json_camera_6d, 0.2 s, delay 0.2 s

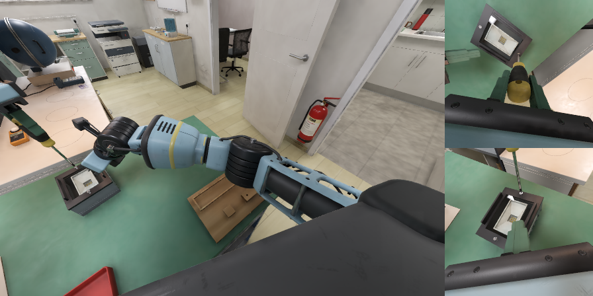R -401 50 466, -76 38 53, 11 -72 69, 0. L -521 -53 406, 1 69 72, -94 -24 24, 33. Base. Head -18 47. Camera 500, 0 -69 -73
{"right": {"position": [-0.401, 0.050, 0.466], "rotation": [-0.639, -0.582, -0.504, 0.114, -0.719, 0.685], "gripper": 0.000}, "left": {"position": [-0.521, -0.053, 0.406], "rotation": [-0.340, 0.680, -0.649, -0.940, -0.241, 0.240], "gripper": 0.033}, "base": [0.000, 0.000, 0.000], "head": [-0.312, 0.816]}

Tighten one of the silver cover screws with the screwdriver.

{"right": {"position": [-0.401, 0.050, 0.466], "rotation": [-0.639, -0.580, -0.504, 0.114, -0.720, 0.685], "gripper": 0.000}, "left": {"position": [-0.521, -0.051, 0.407], "rotation": [-0.338, 0.680, -0.650, -0.941, -0.240, 0.237], "gripper": 0.000}, "base": [0.000, 0.000, 0.000], "head": [-0.309, 0.817]}
